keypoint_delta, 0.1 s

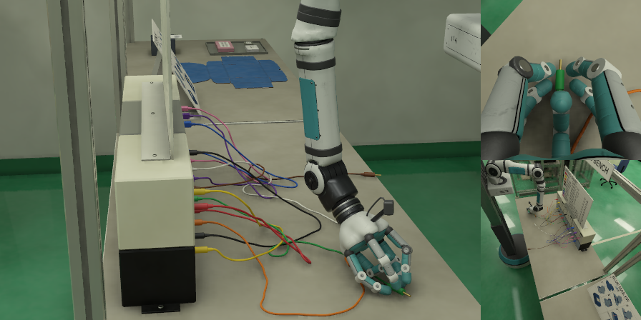R 293 702 1213, 48 65 -59, -79 61 4, 27, tips 0 -24 147, 23 -8 147, 14 14 146, 13 -17 93, -17 -9 146. Base. Camera 716, 0 35 94, 100 0 0

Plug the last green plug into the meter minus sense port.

R501502499503497501496503501t500500500i500500500m493509502r500500500l492509503 B500500500
